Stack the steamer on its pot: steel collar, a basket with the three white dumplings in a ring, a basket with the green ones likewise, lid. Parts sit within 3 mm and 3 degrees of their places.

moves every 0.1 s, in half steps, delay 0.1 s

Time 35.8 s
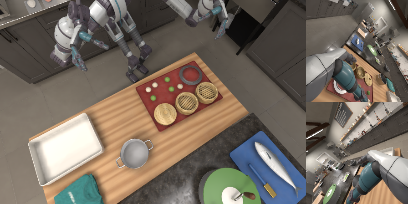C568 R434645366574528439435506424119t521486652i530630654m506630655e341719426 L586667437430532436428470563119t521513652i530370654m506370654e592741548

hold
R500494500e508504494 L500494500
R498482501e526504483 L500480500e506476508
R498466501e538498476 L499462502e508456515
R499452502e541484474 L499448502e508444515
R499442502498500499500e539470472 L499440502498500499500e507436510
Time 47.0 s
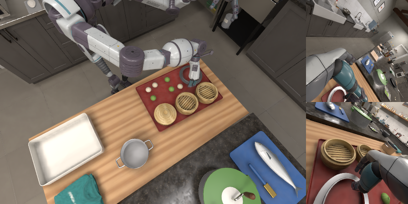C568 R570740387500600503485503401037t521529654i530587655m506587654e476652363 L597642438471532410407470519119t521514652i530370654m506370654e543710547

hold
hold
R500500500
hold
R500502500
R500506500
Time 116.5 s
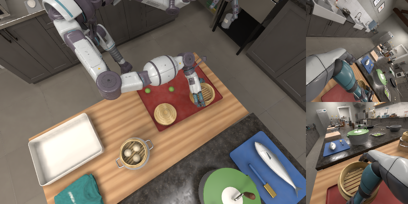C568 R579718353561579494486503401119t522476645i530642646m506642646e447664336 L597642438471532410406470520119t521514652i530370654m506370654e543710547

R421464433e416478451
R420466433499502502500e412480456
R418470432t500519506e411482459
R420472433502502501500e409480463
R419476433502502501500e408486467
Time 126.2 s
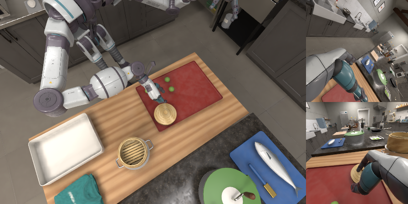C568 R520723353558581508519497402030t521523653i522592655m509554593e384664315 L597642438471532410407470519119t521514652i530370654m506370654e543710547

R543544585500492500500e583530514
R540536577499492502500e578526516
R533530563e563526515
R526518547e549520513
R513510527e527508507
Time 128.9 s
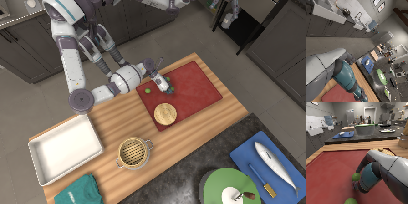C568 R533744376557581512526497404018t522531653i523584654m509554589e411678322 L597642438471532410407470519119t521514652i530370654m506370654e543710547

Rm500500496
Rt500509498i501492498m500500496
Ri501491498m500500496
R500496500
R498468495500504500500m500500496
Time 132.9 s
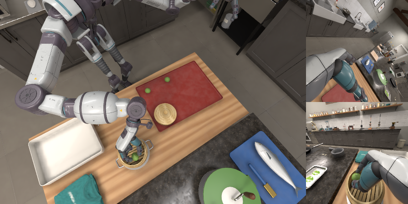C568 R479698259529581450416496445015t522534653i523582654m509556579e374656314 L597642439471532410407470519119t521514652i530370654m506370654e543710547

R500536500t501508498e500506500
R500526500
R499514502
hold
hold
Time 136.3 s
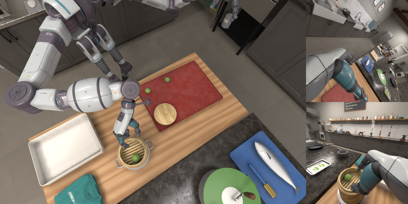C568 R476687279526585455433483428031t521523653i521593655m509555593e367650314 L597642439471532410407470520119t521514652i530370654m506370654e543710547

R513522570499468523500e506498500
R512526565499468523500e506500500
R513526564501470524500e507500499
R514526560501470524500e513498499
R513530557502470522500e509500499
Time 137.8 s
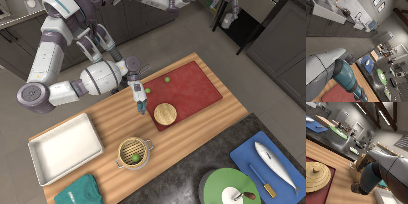C568 R485709327499593464527466410031t521523653i521593655m509555593e379650314 L597642438471532410407470519119t521514652i530370654m506370654e543710547

R513532557500470522500e532498500
R514534560502470522500e538502502
R514536562501470524500e542504502
R516534563502470522500e544498503
R515536564502470522500
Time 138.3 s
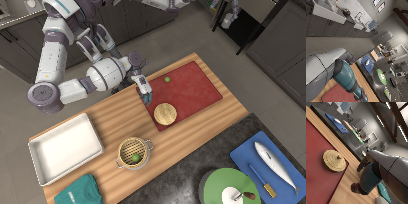C568 R488718343489592462558474422031t521523653i521593655m509555593e389650314 L597642438471532410406470519119t521514652i530370654m506370654e543710547

R517536570500468522500
R517538576499468523500
R517540580499470523500e573506512
R517538580501474520500e579504519
R516534578501478518500e574506519
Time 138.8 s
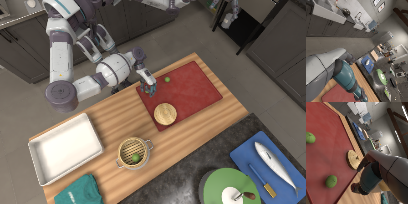C568 R491728361482588456581488443031t521523653i521593655m509555593e406651317 L596642438471532410407470519119t521514652i530370654m506370654e543710547

R512526565502484512500e562512519
R509518551502492505500e548514515
R503510529
hold
hold
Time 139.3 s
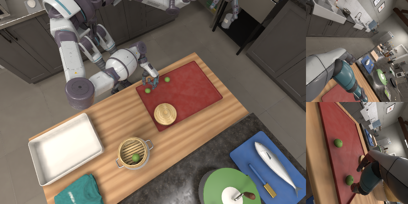C568 R494734377479587454588496453031t521523653i521593655m509555593e421654321 L597642439471532410407470519119t521514652i530370654m506370654e543710547

hold
R495512491
R491526485
R489534485
R492534488
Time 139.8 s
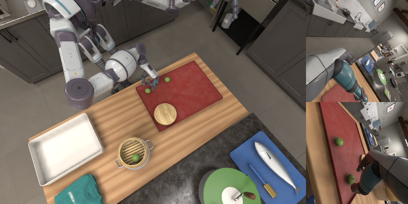C568 R493736375479587455588497453031t521523653i521593655m509555593e419655321 L597642439471532410407470519119t521514652i530370654m506370654e543710547

R495532491e496512500
R497526492
R500514496
hold
hold
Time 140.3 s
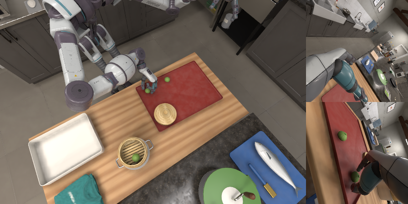C568 R492744373479587455588497453031t521523653i521593655m509555593e417659320 L597642439471532410407470519119t521514652i530370654m506370654e543710547

Rt500503500i500497500
R500500500499500502500t500506500i501494500
Rt500509500i501491500
R500500500t500511500i501494500
Rt500503500i501494500
Rt500499499i500497499
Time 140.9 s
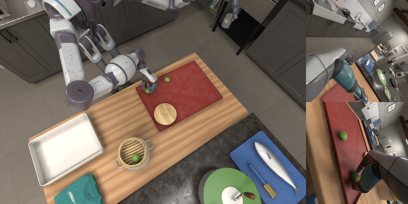C568 R492743373478586455588497453019t521531653i522587655m509555593e417659320 L597642439471532410407470519119t521514652i530370654m506370654e543710547

Rt501502499i501493498m500500498
Rt501507498i501491498m500499496
Rt501509499i501493499
Rm500500496
Ri501493499m500500496
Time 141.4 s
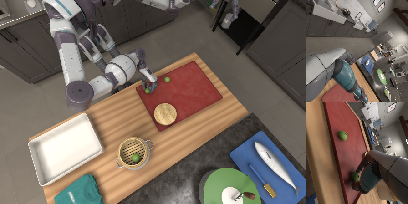C568 R492744373479586455588497453018t522530653i523583655m509554589e417659320 L597642438471532410407470519119t521514652i530370654m506370654e543710547

Rt500508498i501491498m500500496
Rm500500496
R500494500
R500466496500504500500t500508499m500500496
R497434486500508500500e485464494
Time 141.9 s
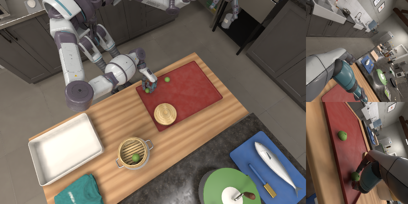C568 R492742373478586455588497452016t522532652i523582654m509554584e417659320 L597642438471532410407470519119t521514652i530370654m506370654e543710547

R493414465501514498500m500500496e468448489
R489410443500520500500e452446485
R485414427500524500500e446454489
R484420418500528500500i501492499m500501499e444458490
R482430411499530502500e444466490
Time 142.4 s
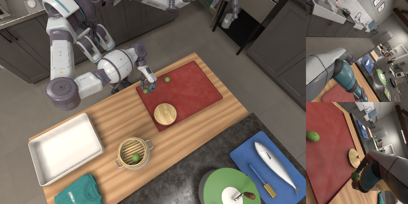C568 R489721360472587459579496439015t522533653i523582654m509554579e407647317 L597642439471532410407470520119t521514652i530370654m506370654e543710547

R484434407499530502500e444470490
R483438404500532500500t501509498i501491498m500501500e448474494
R480442401498534499500e452478496
R479444398498534499500e458476498
R479452398499532502500e467462502
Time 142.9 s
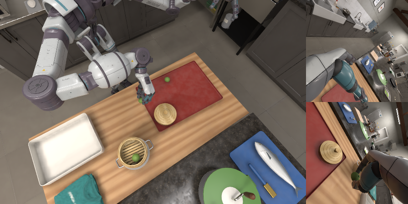C568 R484704335461587469557496418015t522533653i523581655m509556579e392639315 L597642439471532410406470519119t521514652i530370654m506370654e543710547

R480454397499532502500e472462504
R480454395498532499500e478458506
R477464393498532499500e481462505
R475470391497532501500e485474505
R477474387498530499500e488490502
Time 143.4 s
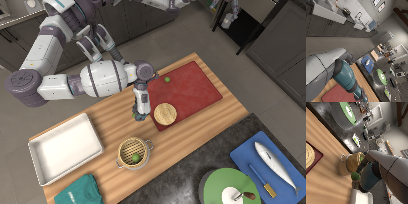C568 R478693307453587482530497405015t522533653i523581655m509556579e384630316 L597642439471532410407470519119t521514652i530370654m506370654e543710547

R477484387498528499500e494502500
R475490386497526501500e498502499
R476496389497524501500e504502500
R477506398498520499500e508508497
R481518410498516499500e507512499
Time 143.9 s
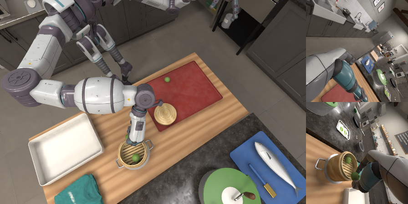C568 R471689278450587495505497400015t522533653i523581655m509556579e383629316 L597642438471532410406470519119t521514652i530370654m506370654e543710547

R486520427498510499500
R491520449
R493512474
hold
R502500501
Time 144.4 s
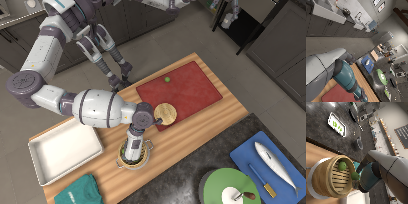C568 R468693264450587498498497400015t522533653i523581655m509556579e384632316 L597642438471532410407470519119t521514652i530370654m506370654e543710547

R502502501497500501500
hold
R500504500
R496520498
R493540497
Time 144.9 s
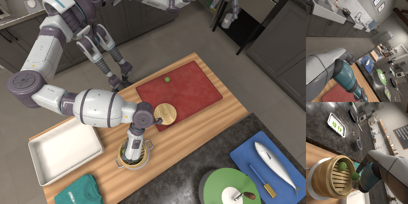C568 R468694264450586497499496400015t522533653i523581655m509556579e384632316 L597642438471532410407470519119t521514652i530370654m506370654e543710547

R494548498502500501500
R498546499e503510499
R500538500
R500528500
R500516500
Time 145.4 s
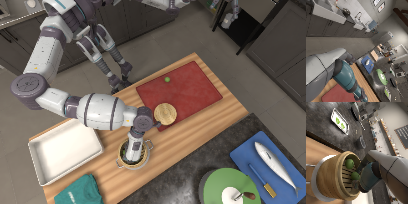C568 R467705263449586498499497400015t522533653i523581655m509556579e384635315 L597642438471532410407470519119t521514652i530370654m506370654e543710547

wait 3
R500500500
hold
R498500499
Rt501506499i501493499
Rt500502500i500498500
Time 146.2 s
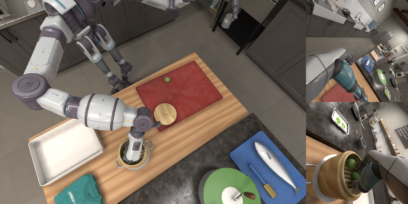C568 R467706263450586498499497400015t522533653i523581655m509556579e384636315 L597642438471532410407470519119t521514652i530370654m506370654e543710547

R500502500t500499500i500501500
hold
Rt500499500i500501500
Ri500501500
Rt500497500i499503500
Rt500494500i499507499m500499504
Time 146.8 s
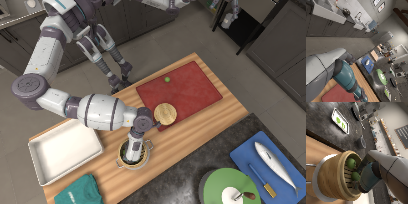C568 R467706263450586498499497400018t522531653i523584655m509556579e384636315 L597642439471532410407470519119t521514652i530370654m506370654e543710547

Rt500493500i499507499m500498508
Rt500493500i499504500m500498509
Rt500497500i500501500m500499509
Rt500501500m500500506
Rt500503500i500499500m500501504
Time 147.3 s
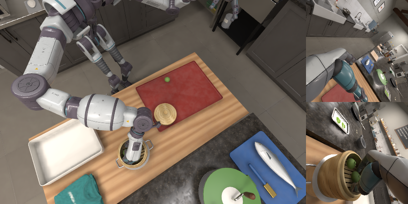C568 R467707263450586498499497400028t521524653i522590655m509554590e384636315 L597642438471532410407470519119t521514652i530370654m506370654e543710547

hold
Rm500500501
R502494501t500498500i500502500
R508468501t500496500i500503500
R520438504501498498500
R533416515504494495500e509464506
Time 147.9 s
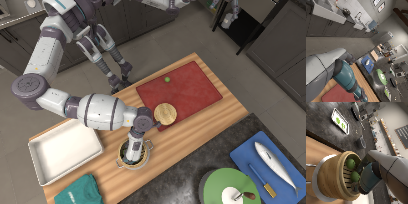C568 R468704263450586498499497400027t521525653i522591655m509554592e384636315 L597642438471532410407470519119t521514652i530370654m506370654e543710547

R540416534508486490500
R547438560510482487500
R549470581513478484500
R549498591516476483500e486500498
R546514594516474481500e481502499
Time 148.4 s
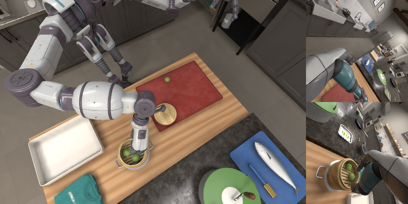C568 R479687275458591498512503401030t521523653i522593655m509554592e384630316 L597642439471532410407470520119t521514652i530370654m506370654e543710547

R542524593517474479500e477510497
R538530591520474478500e477518497
R535532588520474478500e476524496
R533532583520472478500e471524497
R530538579520472478500e471526497
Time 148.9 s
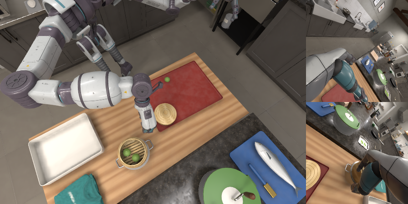C568 R491693300474597504537513408030t521523653i522593655m509554592e379633315 L597642439471532410407470520119t521514652i530370654m506370654e543710547

R530538579520474478500e477528497
R531540577518474477500e477532497
R531538577518472477500e479530498
R529540577520472478500e481526499
R527542576520472478500
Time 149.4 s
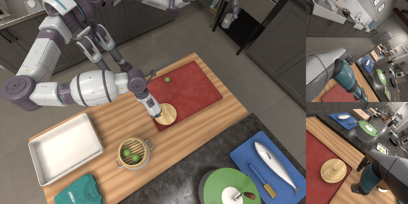C568 R499703322490598515562518423030t521523653i522593655m509554592e373639315 L597642439471532410406470520119t521514652i530370654m506370654e543710547

R530538575520474478500
R529544577520474478500
R531544577518472477500
R532546580518472477500e501532498
R533546583520472478500e507532499
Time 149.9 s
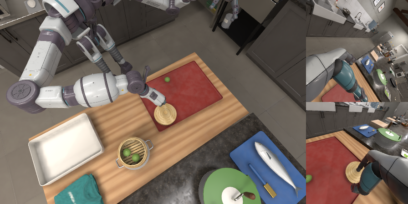C568 R508713343503595530582515445030t521523653i522593655m509554592e372648314 L597642438471532410407470519119t521514652i530370654m506370654e543710547

R534548585520472478500e513540499
R535546588518474477500e526538500
R537550590519474480500
R539546594516476481500
R540544592516478481500
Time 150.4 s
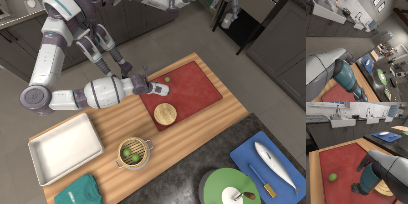C568 R517724367510588546595506469030t521523653i522593655m509554592e378657314 L596643438471532410407470519119t521514652i530370654m506370654e543710547

R538540587513482484500e550540505
R534534576512486487500e549534507
R528524563507492492500e543528507
R520518547e532522507
R511510526
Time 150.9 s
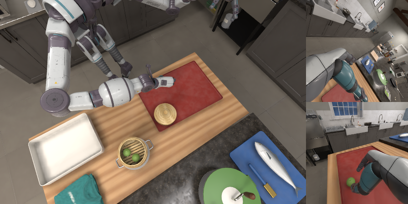C568 R526733388512582557599497484030t521523653i522593655m509554592e391666315 L597642438471532410406470519119t521514652i530370654m506370654e543710547

R504502510501500498500
R499502502
hold
hold
hold
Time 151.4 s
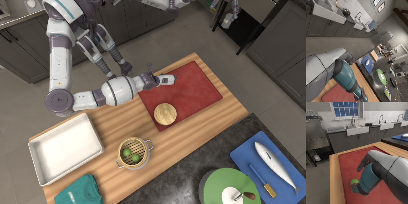C568 R527734392512581557599496484030t521523653i522593655m509554592e393668316 L597642438471532410407470519119t521514652i530370654m506370654e543710547

R498516504
R497532507
R496540509
R501536509499500502500
R501532509
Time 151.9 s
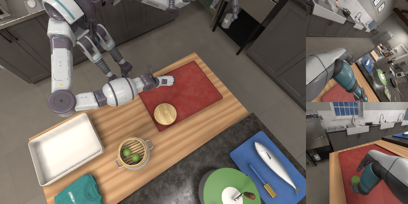C568 R527740393512581557599496484030t521523653i522593655m509554592e394671317 L597642438471532410407470519119t521514652i530370654m506370654e543710547

R501524509500500500500
R500514504
hold
hold
Rt499502500i500498500
Rt499505500i500495500
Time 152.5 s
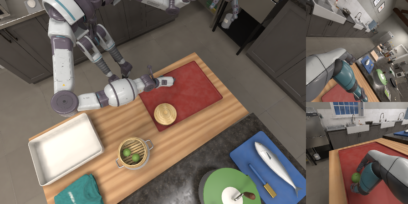C568 R527744395512581557599497484030t522523653i522593655m509554592e395674317 L596642439471532410406470519119t521514652i530370654m506370654e543710547

Rt499509500i501491500
Rt499512500i501489500
Ri501495500
Rt499499500i500499500
Rt499502499i501495499m500500499
Rt499505498i501491498m500500496
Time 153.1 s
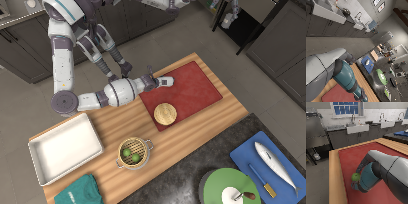C568 R527744395512581557599497484020t523530653i523585655m509554592e395674317 L597642439471532410407470519119t521514652i530370654m506370654e543710547

Rt499507499i501491498
Rt499509498i501491498m500500496
Rm500500496
Rt499509498m500500496
Rm500500496
R500496500
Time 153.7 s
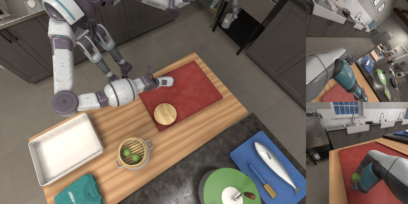C568 R527744395512581557599497484017t523531653i523582655m509554586e395675317 L597642439471532410407470519119t521514652i530370654m506370654e543710547

R500468496m500500496e496476494
R496434488500502500500t501506499i501493499m500500496e487458490
R489412469i500494499e469448487
R478406452500504500500t501503500i500498500m500501499e451448489
R473410439500506500500i500497499m500501501e444446490
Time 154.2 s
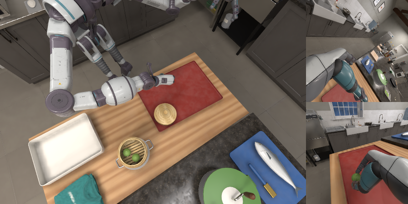C568 R526733392512581557598497483016t522531653i523581655m509554580e392668316 L597642439471532410407470520119t521514652i530370654m506370654e543710547

R471414432t501505500i501496499
R469420427500504500500t501506499i501494499
R469422423500506500500t501507499i501494499m500500499
R467426422502506501500t500505499i500495499
R466430419502506501500t501506498i501494498m500501498e440474504
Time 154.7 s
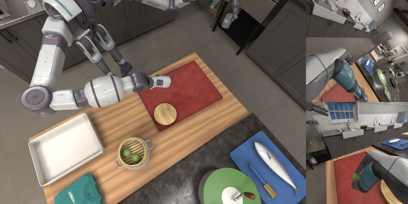C568 R519711373516581556597496478016t522532653i523582655m509555581e375657314 L597642438471532410407470520119t521514652i530370654m506370654e543710547

R466434415500506500500t501507498i501493498e444474505
R464436414500506500500t501506499i501494499
R463442411500508500500t500505499i500495499
R463444411500508500500t500502500i500498500m500499501
R462448409499506502500m500499503
